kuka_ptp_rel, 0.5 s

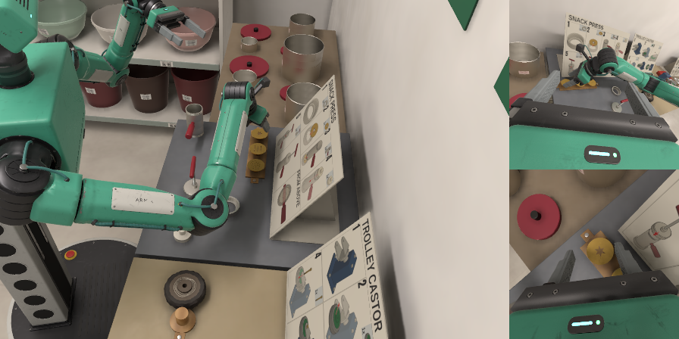R joints 65 0 -66 80 -133 79 26, 651 179 66, 36 37 -86, 70 -72 -1, 67. L joints 20 48 24 138 -91 78 16, 461 295 322, 68 -66 -30, -62 -75 24, 110. Torso joints 584. Camera 403 -907 979, 16 69 -71, 98 -18 4

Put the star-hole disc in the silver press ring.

R: PTP_REL {A1 -1.43, A2 -0.01, A3 -0.99, A4 -2.84, A5 -0.73, A6 -3.23, A7 -1.68}
